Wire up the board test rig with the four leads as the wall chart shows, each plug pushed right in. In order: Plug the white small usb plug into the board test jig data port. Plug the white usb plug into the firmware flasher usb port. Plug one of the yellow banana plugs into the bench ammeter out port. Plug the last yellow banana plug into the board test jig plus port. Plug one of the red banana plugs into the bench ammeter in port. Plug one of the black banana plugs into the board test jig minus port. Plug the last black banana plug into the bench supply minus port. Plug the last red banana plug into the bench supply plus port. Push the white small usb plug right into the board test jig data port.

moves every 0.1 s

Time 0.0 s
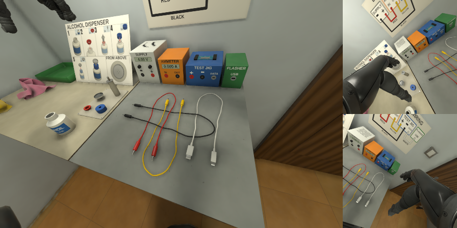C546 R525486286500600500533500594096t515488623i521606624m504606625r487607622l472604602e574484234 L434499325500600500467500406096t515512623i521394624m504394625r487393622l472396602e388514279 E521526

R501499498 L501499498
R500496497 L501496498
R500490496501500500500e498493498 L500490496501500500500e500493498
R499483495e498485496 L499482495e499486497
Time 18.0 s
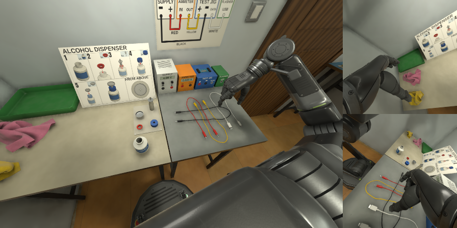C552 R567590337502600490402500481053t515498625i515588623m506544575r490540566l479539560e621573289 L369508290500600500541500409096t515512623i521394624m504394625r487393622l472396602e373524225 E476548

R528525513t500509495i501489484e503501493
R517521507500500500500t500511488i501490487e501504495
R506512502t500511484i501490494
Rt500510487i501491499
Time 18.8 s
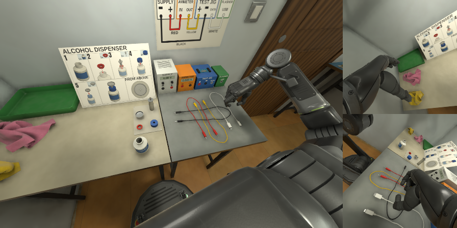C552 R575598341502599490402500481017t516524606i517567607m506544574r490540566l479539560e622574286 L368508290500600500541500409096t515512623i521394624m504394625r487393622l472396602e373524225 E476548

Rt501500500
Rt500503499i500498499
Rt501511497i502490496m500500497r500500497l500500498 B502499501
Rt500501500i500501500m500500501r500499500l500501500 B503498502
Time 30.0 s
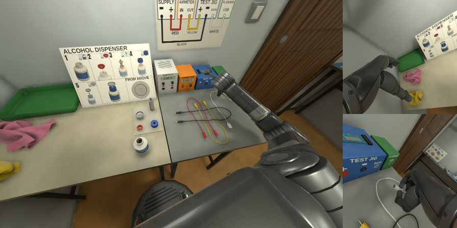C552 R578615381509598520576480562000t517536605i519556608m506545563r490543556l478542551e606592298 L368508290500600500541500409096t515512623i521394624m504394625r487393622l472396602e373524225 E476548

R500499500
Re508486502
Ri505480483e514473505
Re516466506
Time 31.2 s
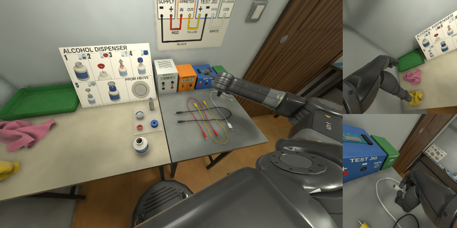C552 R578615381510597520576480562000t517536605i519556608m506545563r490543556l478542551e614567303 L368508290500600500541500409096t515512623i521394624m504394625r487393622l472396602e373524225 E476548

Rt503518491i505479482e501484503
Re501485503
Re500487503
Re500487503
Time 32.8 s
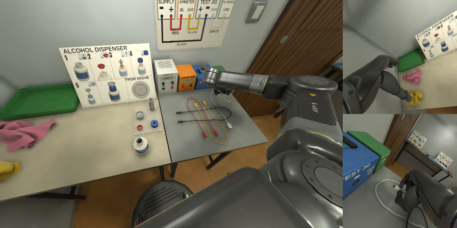C552 R578617384519597517594477527000t518535605i519556608m506545563r490543556l478542551e603556316 L368508290500600500541500409096t515512623i521394624m504394625r487393622l472396602e373524225 E476548

R497507507500512499500
R499504504500505499500
hold
hold
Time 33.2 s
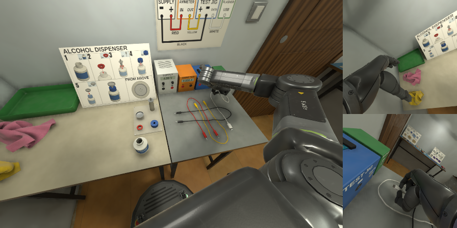C552 R578619386521597515595476520000t518535605i519556608m506545563r490543556l478542551e598558320 L369508290500600500541500409096t515512623i521394624m504394625r487393622l472396602e373524225 E476548

R500499499
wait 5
R501498499
R502498499
hold
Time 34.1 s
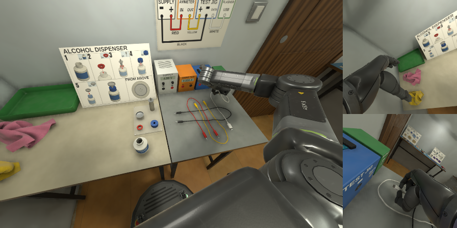C552 R578619386521597515595476520000t518535605i519556608m506545563r490543556l478542551e598558320 L368508290500600500541500409096t515512623i521394624m504394625r487393622l472396602e373524225 E476548

hold
hold
R498499508498499498500
R496499518496498497500
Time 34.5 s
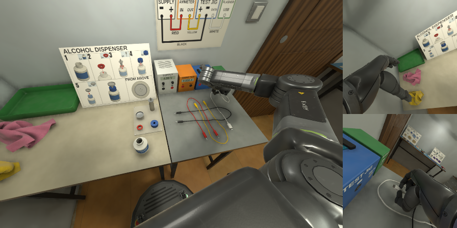C552 R578619387522597514595476521000t518535605i519556608m506545563r490543556l478542551e597558321 L368508290500600500541500409096t515512623i521394624m504394625r487393622l472396602e373524225 E476548

R494500526495498496500
R494500528495499496500t502517493i505479481e472500516
R495499525e475499513
R496498520
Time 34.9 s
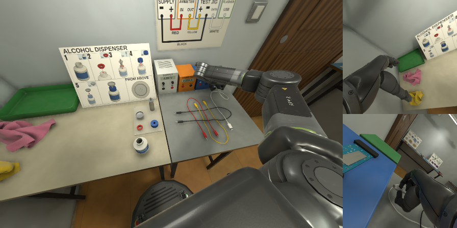C552 R576619396526596509593473524000t518535606i519556608m506545563r490543556l478542551e587558327 L368508290500600500541500409096t515512623i521394624m504394625r487393622l472396602e373524225 E476548

R498498513
R499499508
hold
R500499501
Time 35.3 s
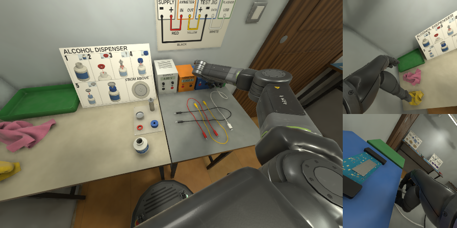C552 R575619401526596509593472524000t518535606i519556608m506545563r490543556l478542551e583559329 L368508290500600500541500409096t515512623i521394624m504394625r487393622l472396602e373524225 E476548

hold
hold
R500499499500499500500
hold
hold
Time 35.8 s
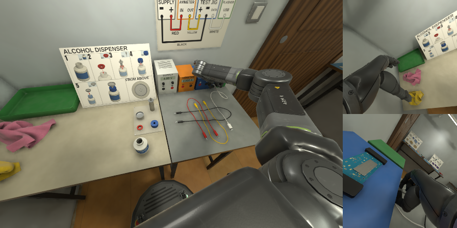C552 R575619401526596509593472525000t518535606i519556608m506545563r490543556l478542551e583559329 L368508290500600500541500409096t515512623i521394624m504394625r487393622l472396602e373524225 E476548

R500499500
R500499502
R499499503
R499498503
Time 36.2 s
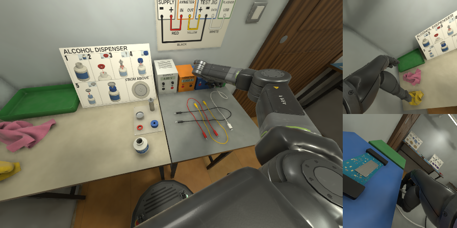C552 R575619402526596509593472525000t518535606i519556608m506545563r490543556l478542551e582559329 L368508290500600500541500409096t515512623i521394624m504394625r487393622l472396602e373524225 E476548

R499498503
R500498503
R500499503
R499499503
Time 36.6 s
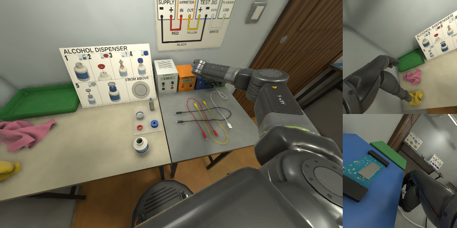C552 R575619404526596509593472525001t517535606i519555608m506545563r490543556l478542551e581559330 L368508290500600500541500409096t515512623i521394624m504394625r487393622l472396602e373524225 E476548

R499499503
R499499503
hold
hold
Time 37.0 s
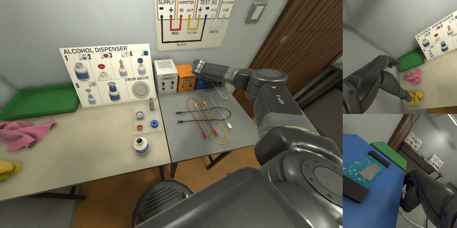C552 R575619404526596509593472525001t516535606i519555608m506545563r490543556l478542551e581560330 L368508290500600500541500409096t515512623i521394624m504394625r487393622l472396602e373524225 E476548

hold
R498499503499500505500
R498499505498500510500
R499499505498500512500
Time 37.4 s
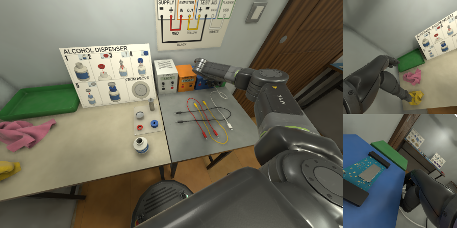C552 R574619404521598507594478525001t516535606i519556608m506545563r490543556l478542551e582559330 L368508290500600500541500409096t515512623i521394624m504394625r487393622l472396602e373524225 E476548

R499499504499500510500t505518492
R498499502500500502500
R497499502502500492500
R497500502503500484500
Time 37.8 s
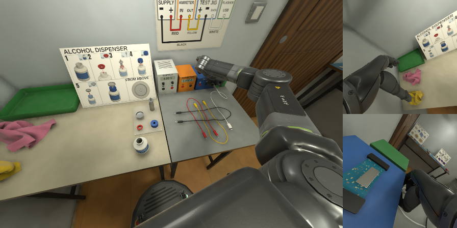C552 R574619405517598507595481525001t516534606i519555608m506545563r490543556l478542551e582559329 L368508290500600500541500409096t515512623i521394624m504394625r487393622l472396602e373524225 E476548

R497500503504500481500
R498499502504500483500
R498499502503500488500e485501505
R499499502500500498500
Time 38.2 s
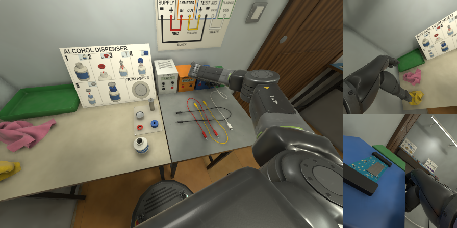C552 R574619405538592512589460523000t516535606i519555608m506545563r490543556l478542551e576561331 L368508290500600500541500409096t515512623i521394624m504394625r487393622l472396602e373524225 E476548

R499499502498499507500
R499499502498499511500
R499499503498500510500
R499499503499500506500
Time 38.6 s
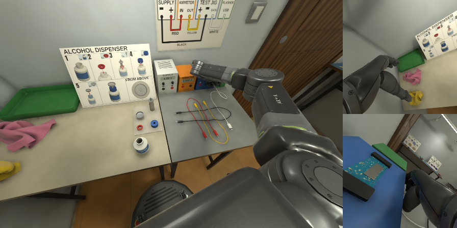C552 R574619405528595510592470524000t516535606i519555608m506545563r490543556l478542551e579560331 L368508290500600500541500409096t515512623i521394624m504394625r487393622l472396602e373524225 E476548

R499499502
hold
hold
R499500503
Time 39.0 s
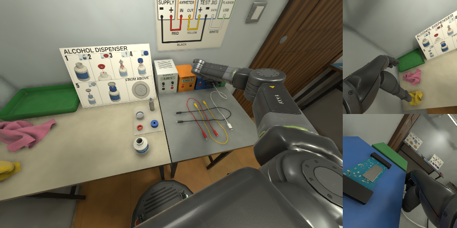C552 R574619405526596510593472524000t516535606i519555608m506545563r490543556l478542551e580560330 L368508290500600500541500409096t515512623i521394624m504394625r487393622l472396602e373524225 E476548

R498500504
hold
hold
hold
R499500502
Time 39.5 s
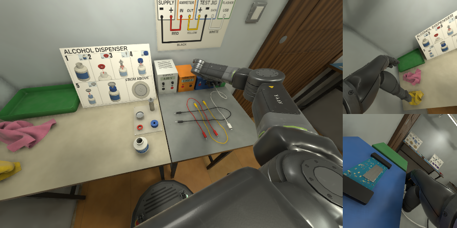C552 R574619406526596509593472524001t516535606i519555608m506545563r490543556l478542551e579560331 L368508290500600500541500409096t515512623i521394624m504394625r487393622l472396602e373524226 E476548

R500500500
R501500499
hold
hold
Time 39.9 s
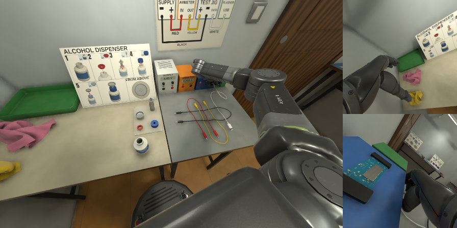C552 R574619405526596510593472525001t517535606i519555607m506545563r490543556l478542551e580560330 L368508290500600500541500409096t515512623i521394624m504394625r487393622l472396602e373524225 E476548

R500499499
hold
hold
hold
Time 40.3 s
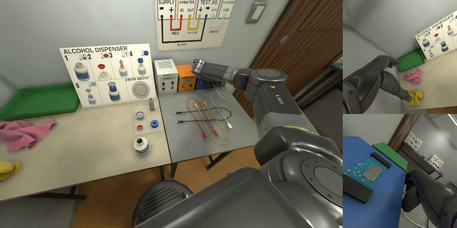C552 R574619405526596510593472525001t517534606i519555607m506545563r490543556l478542551e580560330 L368508290500600500541500409096t515512623i521394624m504394625r487393622l472396602e373524225 E476548

Rt502510496i502488491
Rt499500500i500499500
Rt500499500i500501500
Rt500498500i499502500
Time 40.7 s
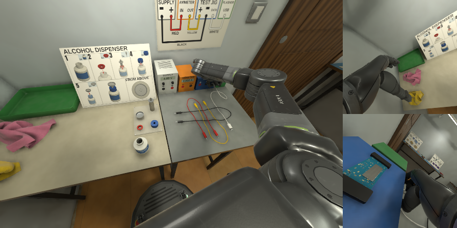C552 R574619405526596510593472525003t517533607i519557608m506545563r490543556l478542551e580559330 L368508290500600500541500409096t515512623i521394624m504394625r487393622l472396602e373524225 E476548

Rt500497501i499501499
Rt500497501i499502499
Rt500492500i498510500m500499504r500498504l500498503
R501499499t500494499i499509500m500499506l500499503
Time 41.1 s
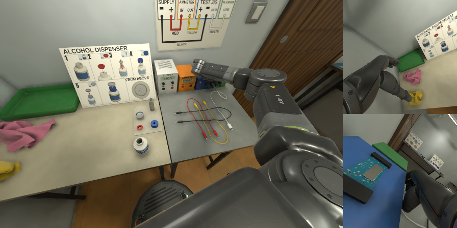C552 R574619405526596510593472525009t517529607i518561607m506544564r490542557l478541551e580560330 L368508290500600500541500409096t515512623i521394624m504394625r487393622l472396602e373524225 E476548

Rt500498499i499505500m500500506r500498507l501498506
Rt501502500i500501500m500500506l501500503
Rm500500505r500500504l500500503
Rr500500502l500500502
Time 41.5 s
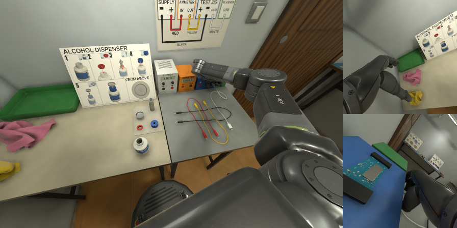C552 R574619405526596509593472525013t517527607i517567608m506544573r490541564l478540557e580560330 L368508290500600500541500409096t515512623i521394624m504394625r487393622l472396602e373524225 E476548

R500495497m500500502r500500502
R501487495r500500502
R502480490500495501500l501500501
R504478484500486502500
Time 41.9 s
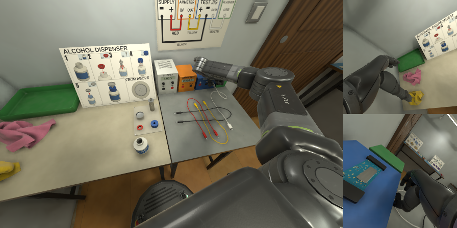C552 R575614402525596511592473529012t518528607i517567608m506544574r490541566l479540559e584558328 L368508290500600500541500409096t515512623i521394624m504394625r487393622l472396602e373524225 E476548

R505481480499476502500t499496500i499504500l500499501
R505486481499470503500l500499501
R504490482499468503500
R503492482499467503500
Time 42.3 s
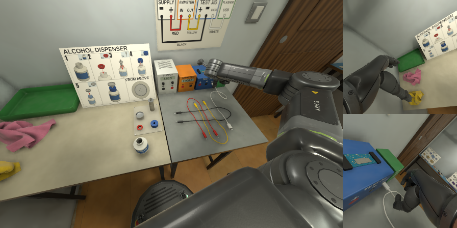C552 R576609396516597518574476562018t517524607i517571608m506544574r490541566l479539560e602554318 L368508290500600500541500409096t515512623i521394624m504394625r487393622l472396602e373524225 E476548

R503493481498467503500
R503493479498467503500
R504493477498467503500
R504494476498467503500
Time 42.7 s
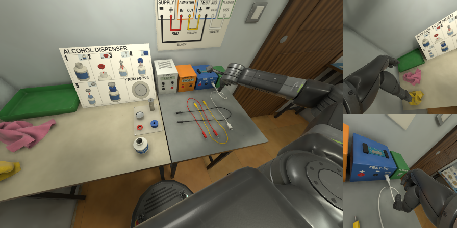C552 R576607388505598520541480589018t517524607i517571608m506544574r490541566l479539560e617552302 L368508290500600500541500409096t515512623i521394624m504394625r487393622l472396602e373524225 E476548

R504495475497467503500
R503496473497467503500
R503497472497468502500e520500458
R503498471497468502500e515501462
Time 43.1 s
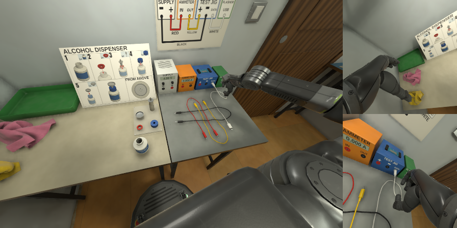C552 R577606377495599515499485599018t517524607i517571608m506544574r490541566l479539560e627551284 L368508290500600500541500409096t515512623i521394624m504394625r487393622l472396602e373524225 E476548

R503498471496468501500e511502467
R503498471496467501500e508500472
R503500470496467500500e506501477
R503501470497467501500
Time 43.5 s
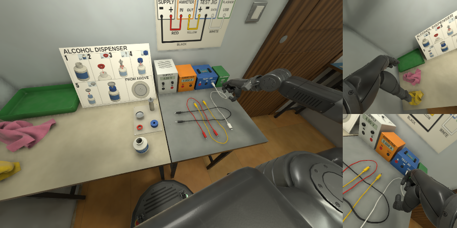C552 R578606365490599507457489589018t517524607i517571608m506544574r490541566l479539560e630552273 L368508290500600500541500409096t515512623i521394624m504394625r487393622l472396602e373524225 E476548

R502502470497467500500
R502503469497467500500
R501504469496467499500
R501505470496467499500
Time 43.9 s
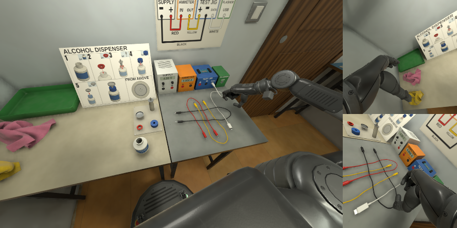C552 R579607353490599499423492563018t517524607i517571608m506544574r490541566l479539560e631553269 L368508290500600500541500409096t515512623i521394624m504394625r487393622l472396602e373524225 E476548

R501506471496467499500
R501507472497467498500
R500508474497467498500e498503512
R500510475497467497500e497503514
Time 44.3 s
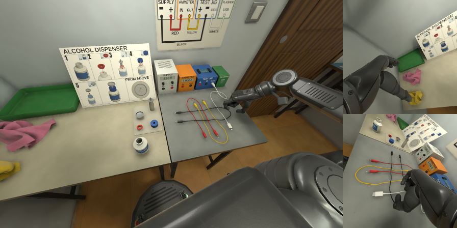C552 R580610342494600493403496524018t517524607i517571608m506544574r490541566l479539560e631553270 L368508290500600500541500409096t515512623i521394624m504394625r487393622l472396602e373524225 E476548

R500512477497467497500
R501515478498468497500
R500518481499475498500
R500519487499486499500
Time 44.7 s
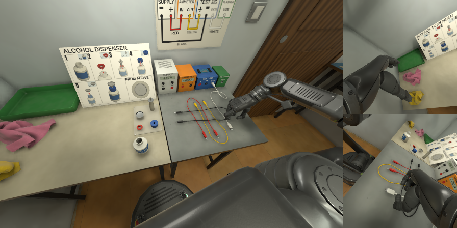C552 R580617334501599490401499486018t517524607i517571608m506544574r490541566l479539560e629553275 L368508290500600500541500409096t515512623i521394624m504394625r487393622l472396602e373524225 E476548

R500515492499494499500
R500508497
hold
hold
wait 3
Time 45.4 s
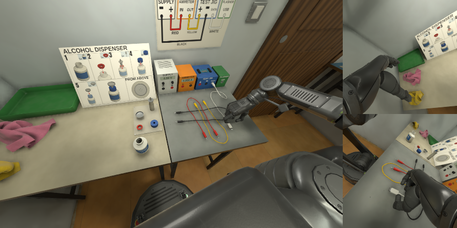C552 R581620332502599489401500483018t517524607i517571608m506544574r490541566l479539560e629553277 L368508290500600500541500409096t515512623i521394624m504394625r487393622l472396602e373524225 E476548

R499499500
R498499501
hold
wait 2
R499506500501498500500
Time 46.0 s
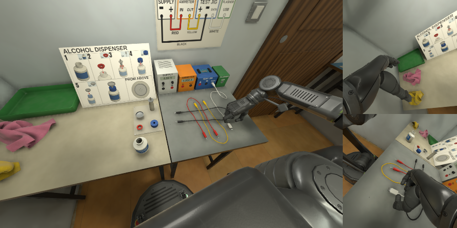C552 R580620333502599489401500483018t517524607i517571608m506544574r490541566l479539560e629553277 L368508290500600500541500409096t515512623i521394624m504394625r487393622l472396602e373524225 E476548

R498512500501496500500
R498517500501495500500
R498516500
R499514500500498500500
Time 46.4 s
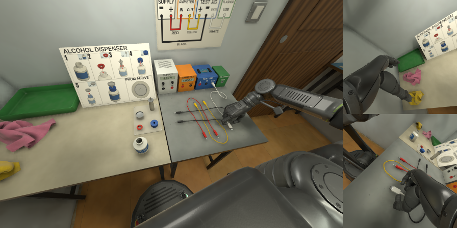C552 R580626333502600491402500478018t517524607i517571608m506544574r490541566l479539560e628553280 L368508290500600500541500409096t515512623i521394624m504394625r487393622l472396602e373524225 E476548

R499511499
R500508500
R500504500
hold
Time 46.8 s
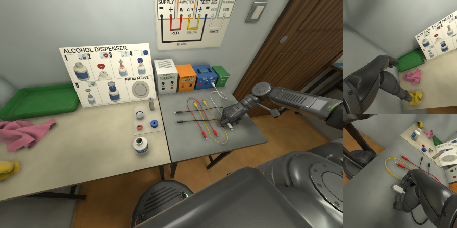C552 R580629333502599490403500477018t517524606i517571608m506544574r490541566l479539560e628553281 L368508290500600500541500409096t515512623i521394624m504394625r487393622l472396602e373524225 E476548

hold
Rt500503500i500497500
Rt501505500i501495500
hold
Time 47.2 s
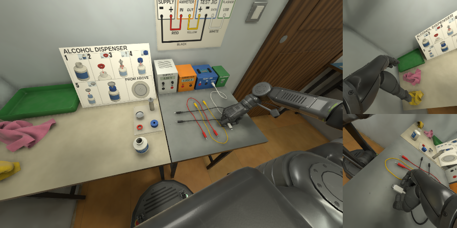C552 R580629333502600490403500477016t517525606i517568607m506544574r490541566l479539560e628553281 L368508290500600500541500409096t515512623i521394624m504394625r487393622l472396602e373524225 E476548

Ri500495500
R499501499i500495500
Rt500502500
Rt500503500i501495500
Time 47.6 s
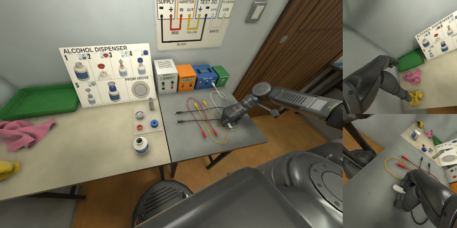C552 R580629333502600491403500477010t518528606i518562607m506544574r490541566l479539560e628553281 L368508290500600500541500409096t515512623i521394624m504394625r487393622l472396602e373524225 E476548

Rt500504500
Rt500504500i500496500
Rt500504500i500496500
R500500500t500503499i500497499
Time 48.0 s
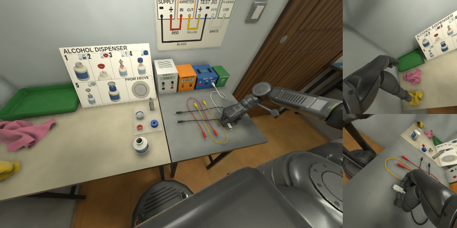C552 R580629333502600490403500477005t517531606i518559608m506544574r490541566l479539560e628553281 L368508290500600500541500409096t515512623i521394624m504394625r487393622l472396602e373524225 E476548

Rt501511495i502489494m500500498r500500497l500501498
Rt502518490i504483489m500500497l501500497
Rt502520489i504481487m500500497r500500497l501500497
Rt503520489i505479486m500500497r500500497l501501498
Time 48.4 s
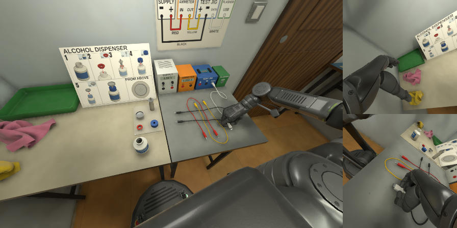C552 R580629333502600490403500477002t518534605i518559607m506544571r490541563l479539557e628553281 L368508290500600500541500409096t515512623i521394624m504394625r487393622l472396602e373524225 E476548

Rt502519490m500500497r500500497l501500498
Rm500500497r500500497l500500498
Rm500500497r500500497l500500498
R500496500
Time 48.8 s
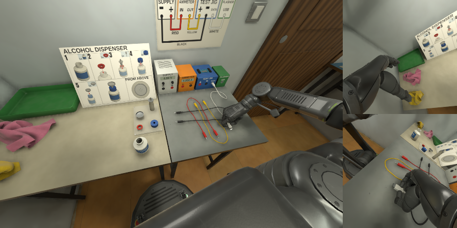C552 R580629333502600490403500477002t518534605i518559608m507544567r490540560l479540554e628553282 L368508290500600500541500409096t515512623i521394624m504394625r487393622l472396602e373524225 E476548

R501488501m500500497r500501497l500501498
R503475508500502500500
R506463518500505500500
R508462525500512501500t502518490i505478484m500501498r499501499l500501499
